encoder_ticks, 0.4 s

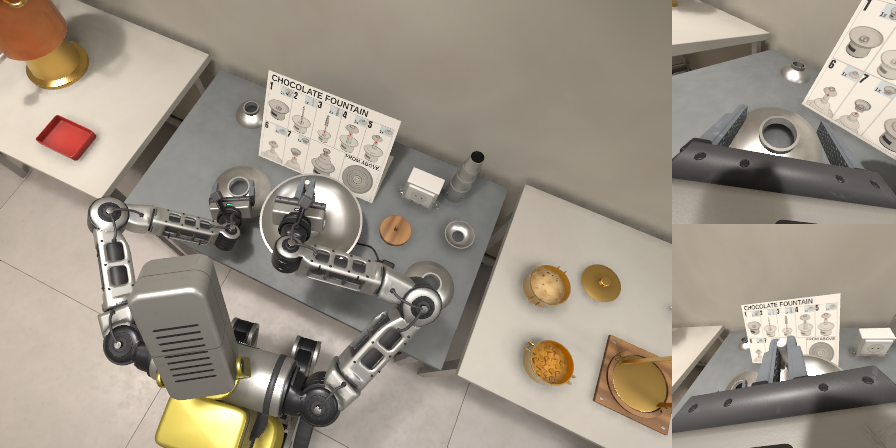R joints 113 33 -78 120 49 -90 -101, 492 -64 374, 94 10 -33, 10 -99 -1, 11. L joints 103 35 -125 116 20 -86 -60, 551 203 100, 87 31 -37, 33 -94 0, 98. Torso joints 224. Base. Camera 81 -235 1263, 35 9 -93, 27 -96 1
3328,2419,1163,3413,2604,1025,903,11,3216,2447,620,3368,2276,1072,1368,98,224,0,0,2048

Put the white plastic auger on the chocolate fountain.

3316,2422,1154,3427,2588,1025,916,0,3216,2447,620,3368,2276,1072,1368,98,224,0,0,2048
